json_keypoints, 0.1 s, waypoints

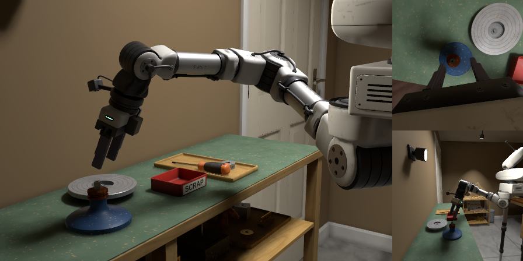R 721 193 140, 35 14 -92, 37 -93 0, 58. Base. Camera -30 855 405, 60 -78 -21, -79 -61 -1
{"arm": {"points": [678.4, 176.0, 250.5, 706.2, 229.7, 139.7, 735.5, 157.1, 139.6]}, "base": [0.0, 0.0, 0.000]}

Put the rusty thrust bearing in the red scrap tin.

{"arm": {"points": [654.7, 181.5, 251.6, 684.6, 237.4, 142.5, 715.9, 165.6, 142.4]}, "base": [-0.1, 0.0, 0.000]}
